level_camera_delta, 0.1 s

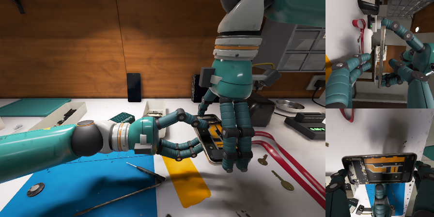R 110 167 205, 0 100 0, 6 0 -100, 126, tips 0 -81 142, 12 80 143, -12 80 144. L 77 178 206, 100 1 5, 1 -100 0, 39, tips 0 28 146, 12 -28 146, -12 -27 146. Base. Head -1 29. Camera 1047, 0 48 88, 100 0 0

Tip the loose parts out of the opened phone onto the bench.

R500500500t500513505i500490504m500489505 L517500501500500500501t500500500i500500500m500500500 B500500500 E500499
